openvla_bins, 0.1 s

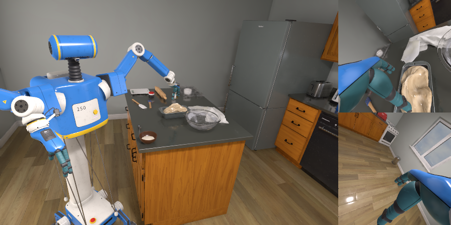R -388 183 697, -6 91 42, 81 29 -52, 96, tips 15 -12 123, 21 106 124, 4 106 125. L 55 -137 1708, -5 91 42, -47 35 -81, 96, tips 15 9 124, 21 -103 125, 5 -103 125. Base. Camera 780, 6 -91 -42

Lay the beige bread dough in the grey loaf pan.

128 128 128 128 128 128 255 128 128 128 128 128 128 128 128 128 123 119 119 128 128 128 255 128 128 128 128 128 128 128 128 128 128 128 128
